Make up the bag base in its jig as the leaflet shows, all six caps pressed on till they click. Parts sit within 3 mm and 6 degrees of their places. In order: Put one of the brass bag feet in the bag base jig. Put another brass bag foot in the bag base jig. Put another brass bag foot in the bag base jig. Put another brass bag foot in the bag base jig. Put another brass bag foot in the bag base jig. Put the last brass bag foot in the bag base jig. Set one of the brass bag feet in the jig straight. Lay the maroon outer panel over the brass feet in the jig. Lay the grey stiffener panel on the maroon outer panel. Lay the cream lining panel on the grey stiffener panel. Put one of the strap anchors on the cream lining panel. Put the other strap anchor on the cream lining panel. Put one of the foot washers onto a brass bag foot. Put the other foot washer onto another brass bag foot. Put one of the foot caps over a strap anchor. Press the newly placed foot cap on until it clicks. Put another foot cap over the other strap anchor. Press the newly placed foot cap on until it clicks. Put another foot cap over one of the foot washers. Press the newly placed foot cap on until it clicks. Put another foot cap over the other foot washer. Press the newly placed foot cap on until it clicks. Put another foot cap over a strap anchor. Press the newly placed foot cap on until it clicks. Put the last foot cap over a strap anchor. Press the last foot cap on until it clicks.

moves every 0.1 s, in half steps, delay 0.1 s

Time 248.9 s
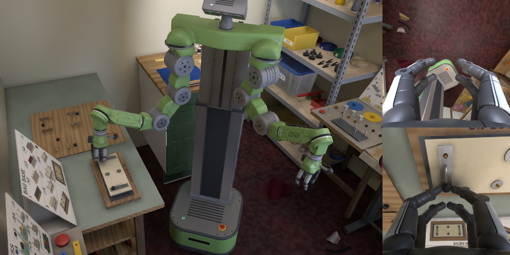C538 R396788559484598492544500410016t518484647i518517647m482508644r482491644e467755602 L640773516500600500428500430040t518528647i518472646m482472646r482528646e599737577

Ri500502500m500508502r500492502
Rm500506501
Rr500497501
hold
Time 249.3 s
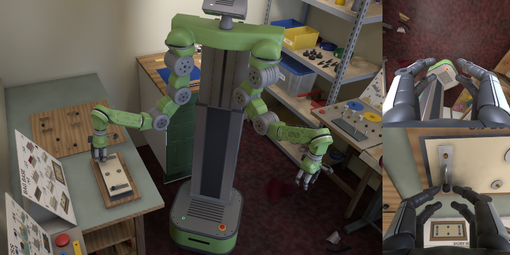C538 R396788559484598492544500410024t518480647i518520647m482518646r482482646e467755602 L640773517500600500428500430040t518528647i518472646m482472646r482528646e599737577

hold
R502482501r500499500
R505470503t500504500i500497500m500498500r500503500
R505476503t500506500i500495500m500496500r500505500
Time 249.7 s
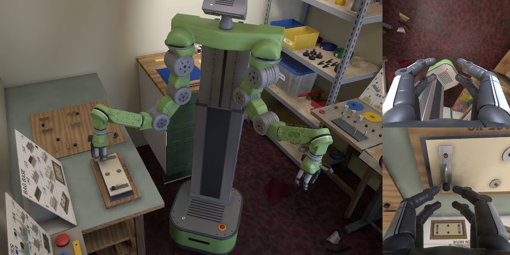C538 R397785559484598492543500410024t518480647i518520647m482519646r482481647e467754601 L640773516500600500428500430040t518528647i518472646m482472646r482528646e599737577

Rt500506500i500495500m500496500r500505500
Rt500506500i500495500m500496500r500505500
Rt500506500i500495500m500496500r500505500
Rt500506500i500495500m500496500r500505500
